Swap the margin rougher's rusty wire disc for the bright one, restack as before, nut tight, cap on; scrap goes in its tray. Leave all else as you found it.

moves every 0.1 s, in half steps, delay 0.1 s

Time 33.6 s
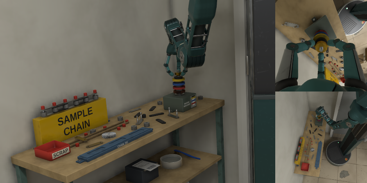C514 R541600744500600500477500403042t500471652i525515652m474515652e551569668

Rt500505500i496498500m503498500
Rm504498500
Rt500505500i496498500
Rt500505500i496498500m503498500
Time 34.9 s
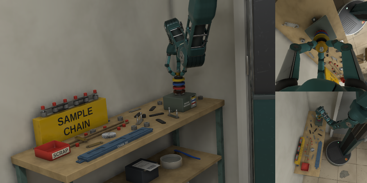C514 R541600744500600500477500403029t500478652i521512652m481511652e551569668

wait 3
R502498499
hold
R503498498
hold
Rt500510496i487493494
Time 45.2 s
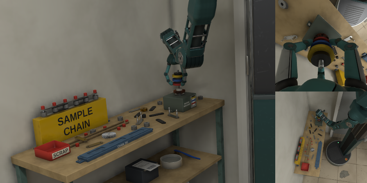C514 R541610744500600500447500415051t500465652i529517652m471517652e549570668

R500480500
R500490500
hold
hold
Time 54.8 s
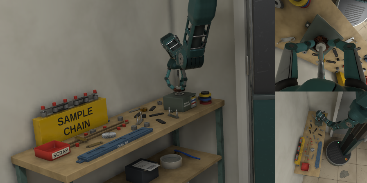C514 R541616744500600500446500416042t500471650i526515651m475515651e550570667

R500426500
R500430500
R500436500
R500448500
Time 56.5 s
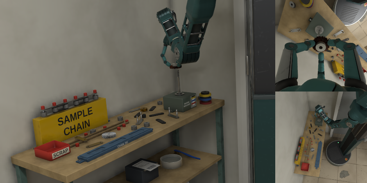C514 R536587739500600500450500413042t500471650i526515651m475515651e545567671

R424478430500484500500
R420478423500482500500
R420480423497480499500
R426484429497470499500
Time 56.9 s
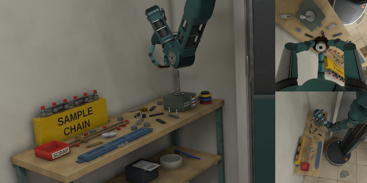C514 R522583725500600501460501408042t500471650i526515651m475515651e539568665

R429484434498460501500
R433484436498450501500
R435486439498446501500
R435486439500446500500
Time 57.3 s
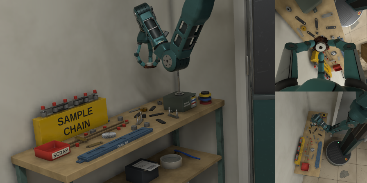C514 R506579710500600500488500401042t500471650i526515651m475515651e533570658

R433486436500446500500
R428486432498446501500
R426484429498448501500
R423482428498452501500
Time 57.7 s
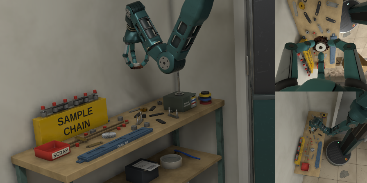C514 R491576696500600500529500404042t500471650i526515651m475515651e528570653

R421482425498458501500
R420482423498470501500
R420482423500480500500
R418482424
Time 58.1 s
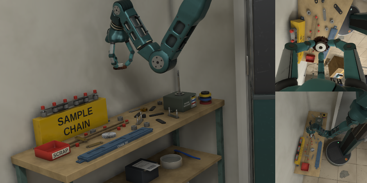C514 R471572678500600500558500419042t500471650i526515651m475515651e516566645

R420482423
R420482423499506503500
R420482423499514503500
R422482426498520501500
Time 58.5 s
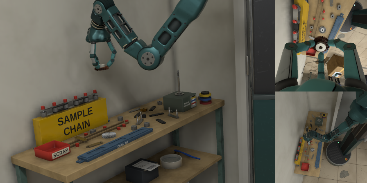C514 R454568661500600500558500418042t500471650i526515651m475515651e505559636

R424484430498522501500
R432486434500520500500
R438486440501520502500
R444486446501522502500
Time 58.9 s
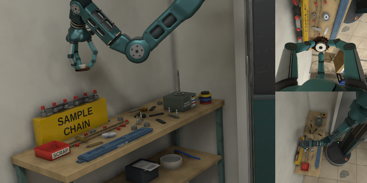C514 R439566648501600500546500411042t500471650i526515651m475515651e496552629

R450488451498520501500
R451490453498514501500
R452490455500508500500
R452492455500500500500
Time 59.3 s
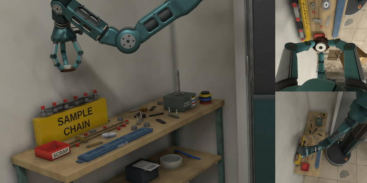C514 R428563636500600500533500406042t500471650i526515651m475515651e489541622

R451492453499494503500
R454492454499492503500
R458494460500490500500
R464498466500492500500
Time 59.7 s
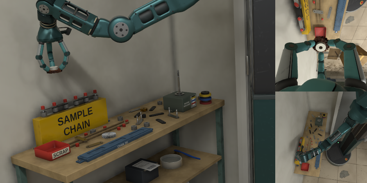C514 R417562626500600500535500406042t500471650i526515651m475515651e483530616

R471500473499494503500
R481502481499496503500
R488502489
R495502496500498500500
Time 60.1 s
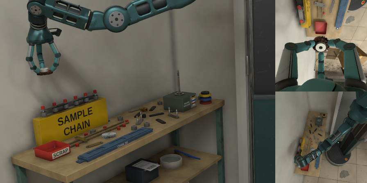C514 R410562620500600500540500408042t500471650i526515651m475515651e481522613

hold
hold
hold
hold
R499500503
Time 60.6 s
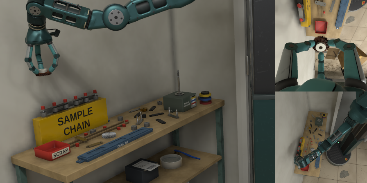C514 R410562620500600500541500409042t500471650i526515651m475515651e480521613

hold
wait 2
R500500500
R502508499e500508500
R502518499e500518500
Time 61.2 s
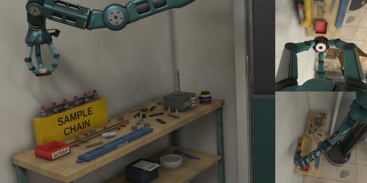C514 R410562620500600500541500409042t500471650i526515651m475515651e480520613

R500526500e500528500
R498532501e498534501
R500540500e500540500
R500548500e502544499
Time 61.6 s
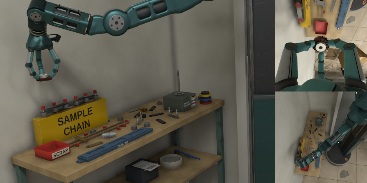C514 R410568620500600500541500409042t500471650i526515651m475515651e480526613

R500550500e502546499
R500548500e500544500
R500542500e500542500
R500540500e500542500
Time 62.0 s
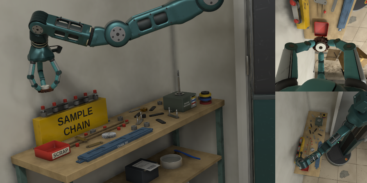C514 R410579620500600500540500409042t500471650i526515651m475515651e481536613

R500540500e500542500
R501542502e500542500
R500538500e500540500
R500540500e500542500
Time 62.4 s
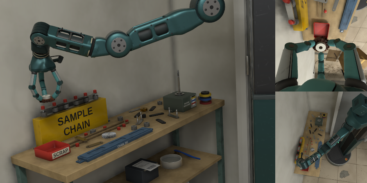C514 R410588620500600500541500409042t500471650i526515651m475515651e481545613

R502542499e500544500
R502540499e500542500
R500538500e500538500
R500536500e500536500
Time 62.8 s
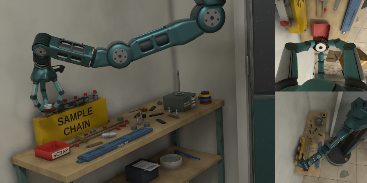C514 R410597620500600500541500409042t500471650i526515651m475515651e481555613

R501536502e500536500
R501532502e500534500
R500530500e500532500
R500532500e499534498
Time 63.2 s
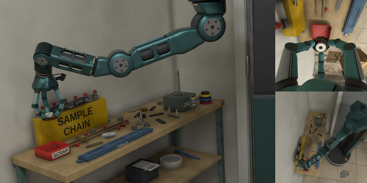C514 R410605620500600500541500409042t500471650i526515651m475515651e481562613

R500536500e500536500
R500538500e500536500
R500536500e500536500
R500534500e500536500
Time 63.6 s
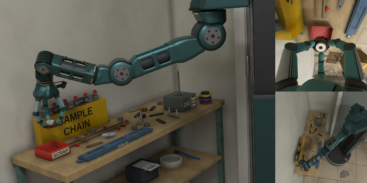C514 R410614620500600500540500409042t500471650i526515651m475515651e481572613

R500536500e500538500
R500538500e500540500
R500538500e500540500
R500532500e500538500
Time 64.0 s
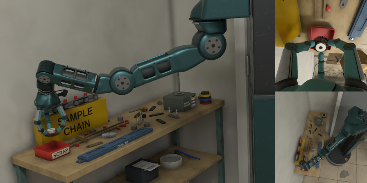C514 R410622620500600500541500409042t500471650i526515651m475515651e480581613

R500524500e497532499
R500516500
hold
hold
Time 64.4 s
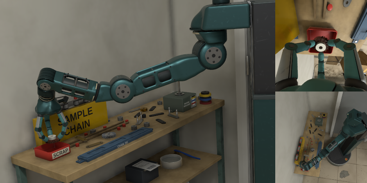C514 R410627620500600500541500409042t500471650i526515651m475515651e480585613

R503502501
hold
hold
R501512502
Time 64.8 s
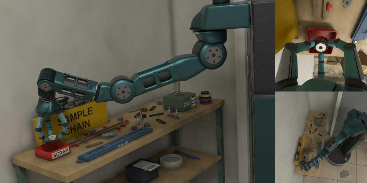C514 R410627620500600500541500409042t500471650i526515651m475515651e480585613

R502524503
R502534503
R501540502
R500538500
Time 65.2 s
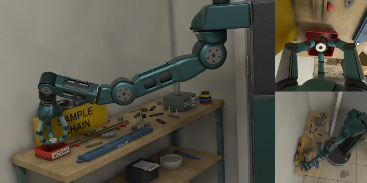C514 R410632620500600500540500409042t500471650i526515651m475515651e481588613

R500530500
R500522500
R500514500t500518493i474485486m525485487
Rt500514495i478487489m521488490
